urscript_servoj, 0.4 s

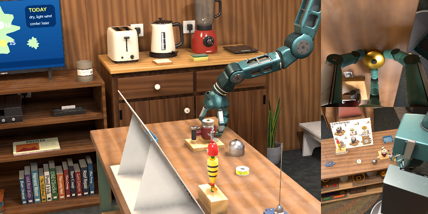R joints -24 11 66 -24 -42 -142, 465 138 15, 0 0 -100, -100 2 0, 48, tips 0 -32 153, 27 16 152, -29 17 152. Torso joints 835. Base. Camera 116 2051 697, 28 -92 -29, -96 -28 -3
servoj([-0.4167, 0.1857, 1.1538, -0.4127, -0.7344, -2.4848])
rq_move(172)
set_thumb([0.000, -0.032, 0.153])
set_index([0.027, 0.016, 0.152])
set_middle([-0.029, 0.017, 0.152])
set_torso([0.835])
set_base([0.000, 0.000, 0.0000])

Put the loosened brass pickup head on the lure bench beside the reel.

servoj([-0.4494, 0.1632, 1.3697, -0.3484, -0.9178, -2.5792])
rq_move(148)
set_thumb([0.000, -0.040, 0.153])
set_index([0.035, 0.020, 0.152])
set_middle([-0.034, 0.020, 0.152])
